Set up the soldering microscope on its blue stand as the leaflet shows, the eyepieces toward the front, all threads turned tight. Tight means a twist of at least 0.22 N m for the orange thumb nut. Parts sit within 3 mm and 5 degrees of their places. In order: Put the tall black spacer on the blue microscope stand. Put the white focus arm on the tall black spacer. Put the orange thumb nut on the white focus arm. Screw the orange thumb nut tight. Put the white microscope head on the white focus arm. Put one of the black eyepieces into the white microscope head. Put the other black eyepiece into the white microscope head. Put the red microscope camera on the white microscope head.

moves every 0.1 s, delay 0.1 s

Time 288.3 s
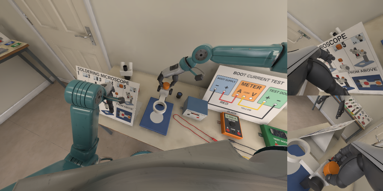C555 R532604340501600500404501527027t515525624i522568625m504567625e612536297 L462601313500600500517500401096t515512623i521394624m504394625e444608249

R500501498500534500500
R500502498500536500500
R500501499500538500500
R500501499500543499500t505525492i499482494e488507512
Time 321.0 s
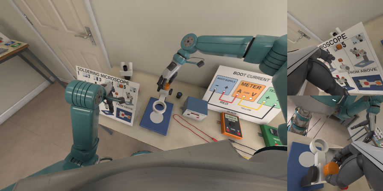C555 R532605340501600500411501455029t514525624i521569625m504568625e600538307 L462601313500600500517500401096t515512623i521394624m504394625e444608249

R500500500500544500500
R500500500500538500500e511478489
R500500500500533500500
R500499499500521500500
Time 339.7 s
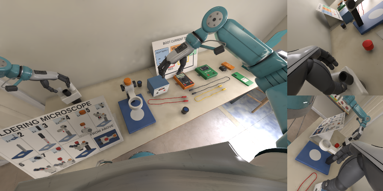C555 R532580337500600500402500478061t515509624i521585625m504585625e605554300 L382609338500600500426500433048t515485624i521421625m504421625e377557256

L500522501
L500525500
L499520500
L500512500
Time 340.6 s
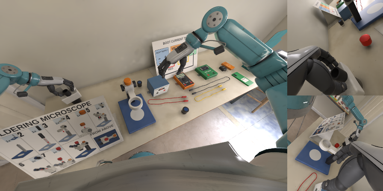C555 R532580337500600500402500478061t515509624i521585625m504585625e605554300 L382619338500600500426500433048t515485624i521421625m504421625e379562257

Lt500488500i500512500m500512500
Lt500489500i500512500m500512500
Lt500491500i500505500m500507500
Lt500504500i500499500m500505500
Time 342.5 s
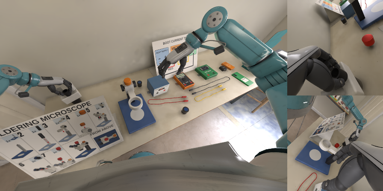C555 R532580337500600500402500478061t515509624i521585625m504585625e605554300 L382619338500600500430500429024t515475624i522435626m504435625e378562255

L501500502500484499500t502487497i499509497
L500499502500483499500
L500500502500483500500
L501500501500484500500
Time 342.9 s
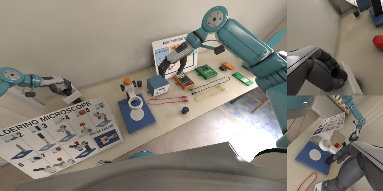C555 R532580337500600500402500478061t515509624i521585625m504585625e605554300 L383618339501600500447500415024t513474624i522435625m504435625e375560250

L501499501500484500500t504486497m501504499
L500499502500483500500t505487497
L500499502500483500500
L500499502500483500500
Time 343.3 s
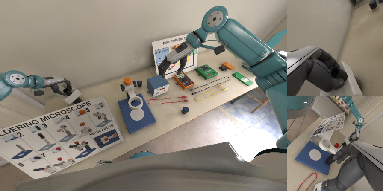C555 R532580337500600500402500478061t515509624i521585625m504585625e605554300 L383619340500600500472500404024t513474624i522435625m504435625e374559247

L501499502500483500500
L501499502500483500500
L500499502501484500500
L500499502501484500500
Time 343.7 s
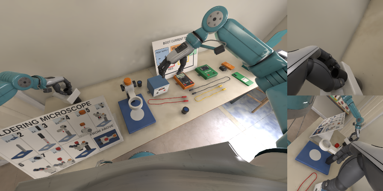C555 R532580337500600500402500478061t515509624i521585625m504585625e605554300 L383618341500600500495500400024t514474624i522435625m504435625e373559246

L499499502500483500500
L500500502500483500500
L500500502500483500500t504485496i498510497
L500499501500483500500e502500505
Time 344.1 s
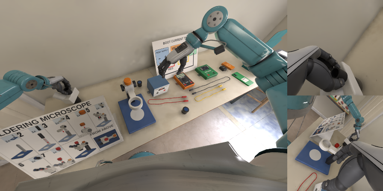C555 R532580337500600500402500478061t515509624i521585625m504585625e605554300 L383619341500600500519501402024t514474624i522435625m504435625e373559246

L499499501500483500500
L500499501500484500500
L500500502500484500500
L500500502500483500500
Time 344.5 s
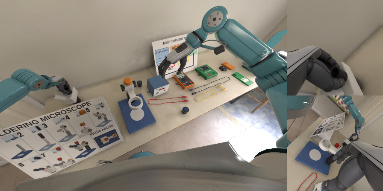C555 R532580337500600500402500478061t515509624i521585625m504585625e605554300 L383619342500600500541500409024t515474624i521435625m504435625e375560248

L499499501500483500500t504483496i499512497m500505498
L499499501500484500500
L498500501500484500500t504482495i499513496
L499500501500483500500m501506498
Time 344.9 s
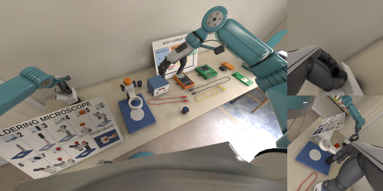C555 R532580337500600500402500478061t515509624i521585625m504585625e605554300 L382619343500600501562500421024t515474624i521435626m504435625e377562252

L499500501499483500500
L499500501499484500500t504481495
L499500501500484500500
L499500501500487500500
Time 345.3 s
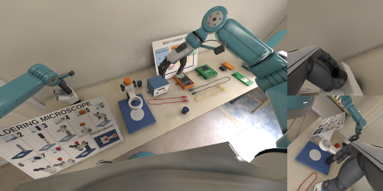C555 R532580337500600500402500478061t515509624i521585625m504585625e605554300 L382619343500600500577500436024t515474624i521435625m504435625e380564256

L500500501500493500500
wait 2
L500499500t503486496i499510497m500504498
Lt501495499i500503499m500501499
L500498500t500501500i500499500m500499500
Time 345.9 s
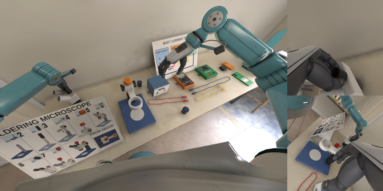C555 R532580337500600500402500478061t515509624i521585625m504585625e605554300 L381618343500600500584500445024t515474624i521435625m504435625e382565259

L500497500t500501500i500499500m500499500
L500495500t500502500i500498500m500498500
L500492500t500502500i500498500m500498500
L500485500t500505500i500493500m500493500
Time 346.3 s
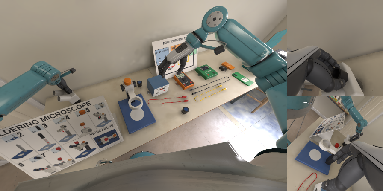C555 R532580337500600500402500478061t515509624i521585625m504585625e605554300 L381617343500600500584500445029t515477624i521432626m504433625e382565259

L499479499500502500500t500510500i500489500m500488500e495488499
L492478498500510500500t500514500i500485500m500484500
L484481496500520500500t500517500i500483500m500483500
L478485495500528500500t500512500i500487500m500487500
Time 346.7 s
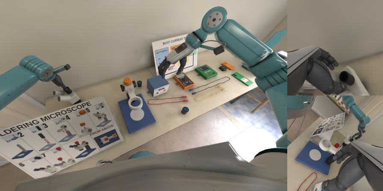C555 R532581337500600500402500478061t515509624i521585625m504585625e605554300 L379609343500600500578500438054t515488624i521419626m504419625e379561257

L476487495500532500500
L477488495500533500500
L479487494500534500500
L485486495500534500500
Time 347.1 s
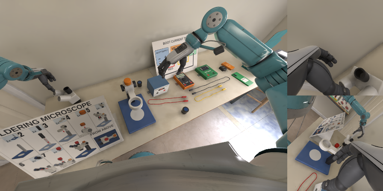C555 R532581337500600500402500478061t515509624i521585625m504585625e605554300 L370604341500600500543500410073t515497624i521409626m504409625e373556247

L494486497500534500500
L508491499500534500500
L519497501500533500500
L525503502500533500500
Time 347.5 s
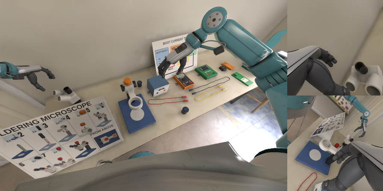C555 R532581337500600500402500478061t515509624i521585625m504585625e605554300 L370599340500600500496500400073t515497624i521409626m504409625e371553244

L525508502500534500500
L519516502500533500500
L512523501500530500500
L506524500500522500500
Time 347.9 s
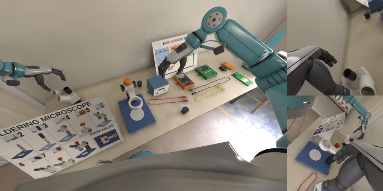C555 R532581337500600500402500478061t515509624i521585625m504585625e605554300 L378604341500600500451500413073t515497624i521409626m504409625e374556250

L502519500500514500500
L500511500
L499505500500502501500
hold
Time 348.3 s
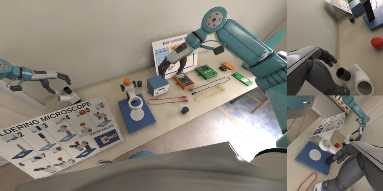C555 R532581337500600500402500478061t515509624i521585625m504585625e605554300 L379611340500600500437500423073t515497624i521409626m504409625e377559255

L500500500
hold
L500504500
L499513501
L499521501499500499500e504505505
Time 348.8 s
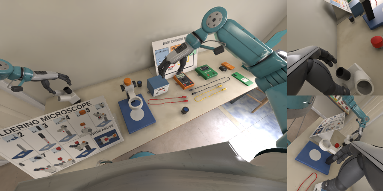C555 R532581337500600500402500478061t515509624i521585625m504585625e605554300 L379611341499600500436500423073t515497624i521409626m504409625e377560255

L500524501
L500524501
L500524500
L500522499
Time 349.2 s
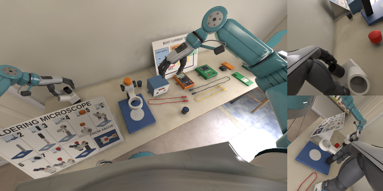C555 R532580337500600500402500478061t515509624i521585625m504585625e605554300 L379621341500600499436500423073t515497624i521409626m504409625e379562257

L500518500
L500512500
hold
hold
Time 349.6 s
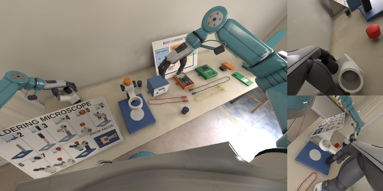C555 R532580337500600500402500478061t515509624i521585625m504585625e605554300 L379628341500600500436500423073t515497624i521409626m504409625e382566258

hold
Lt500494500i500504500m500506500
Lt500489500i500509500m500511500
Lt500488500i500510500m500512500
Lt500489500i500510500m500511500
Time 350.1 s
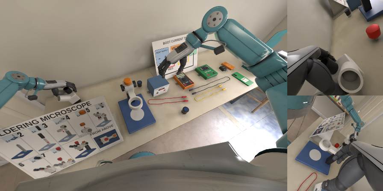C555 R532580337500600500402500478061t515509624i521585625m504585625e605554300 L379628341500600500436500423060t515490624i521415626m504416625e382566258

Lt500502500i500504500m500499500
Lt500494499m500502499
Lt501479497i499512498m500507498
Lt503465492i499521496m500513497
Lt503463491i499524495m500514497
Lt503462489i500525494m501516496
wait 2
Lt503463490i499525495
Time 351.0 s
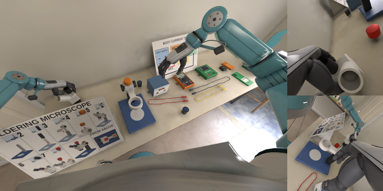C555 R532580337500600500402500478061t515509624i521585625m504585625e605554300 L379628341500600499437500423051t515486624i522420625m505419625e382566258

L500498500t503466491i499523496m500515497
L500486500t503468492i499521496m500514497
L502471500t502470493i499519496m500513497
L510455502t502472494i499518497m500512498
L520448502t502473495
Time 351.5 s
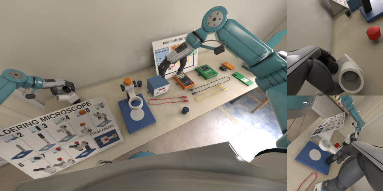C555 R533580337500600500402500478061t515509624i521585625m504585625e605554300 L380623340500600499436500423052t515486624i522420625m504419625e380564257

L529449503t502474495i499517498m500511498e491481495
L534453504t501474495i499516498e494483499
L538457504t501474495m500510498e497486503
L539458504t501473495e500489506
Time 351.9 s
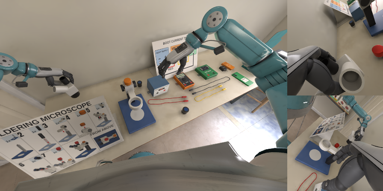C555 R532580337500600500402500478061t515509624i521585625m504585625e605554300 L390604342500600500437500423052t515487625i521420626m504420626e377557255

L539458504t501471494i500517497m500511497e502488509
L540458504t502470494i500518497e504487512
L540460503e505487514
L541460503t502470493e507487516
